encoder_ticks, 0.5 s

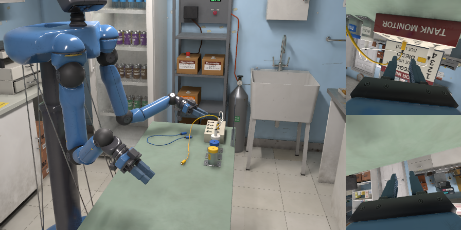R joints 43 -5 135 26 -79 -24, 460 -438 160, 81 -17 -57, 21 98 0, 34. L joints 39 7 102 61 -68 -57, 588 392 120, 90 -32 -30, 32 95 -6, 34. Torso joints 614. Base. Camera 751 -1561 815, -17 93 -34, 98 18 1
2536,1987,3580,2340,1147,1776,34,2489,2127,3203,2744,1279,1397,34,614,0,0,2048

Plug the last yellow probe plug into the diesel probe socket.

2535,1987,3580,2339,1148,1776,34,2463,2013,3481,2691,1161,1900,34,614,0,0,2048
